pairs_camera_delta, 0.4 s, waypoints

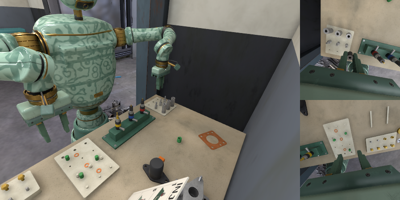R -286 101 448, -6 85 52, -63 38 -68, 45. L 55 -76 830, -5 85 53, -63 38 -68, 17. Base. Camera 543, 6 -85 -52

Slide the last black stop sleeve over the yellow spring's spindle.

R: position x=+0 y=+0 z=+0 rotation rx=+0.1 ry=+0.0 rz=+0.1 | L: position x=-100 y=+39 z=-111 rotation rx=-0.3 ry=-0.1 rz=+0.2 grip=-17 | base forward=+0 left=+0 turn_left=+0.0
